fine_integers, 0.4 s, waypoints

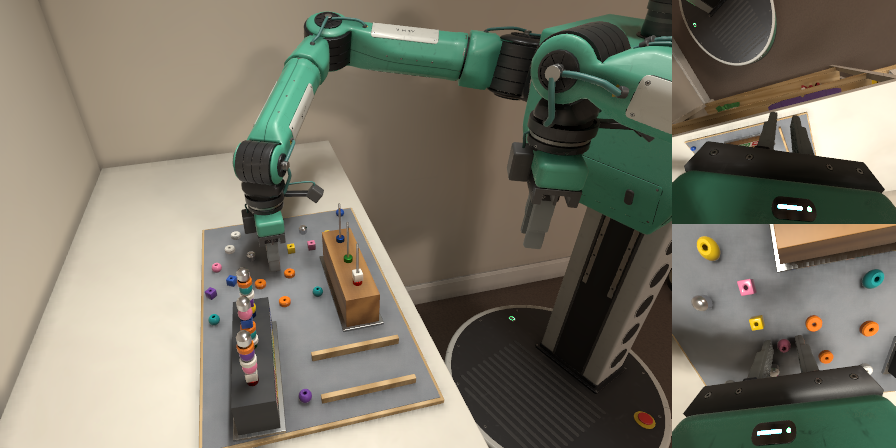R 651 -290 23, 1 0 -100, 31 95 0, 34. L 454 103 240, 1 -1 -100, 71 71 0, 20. Camera 906 372 587, -42 -70 -57, -84 54 -3
65103,-29032,2305,4967,30964,-10,3361,45360,10334,24042,12006,28917,-40,2049

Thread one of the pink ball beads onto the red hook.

65064,-29021,2370,4966,30961,-9,1461,45358,10341,24042,12001,28911,-24,2050
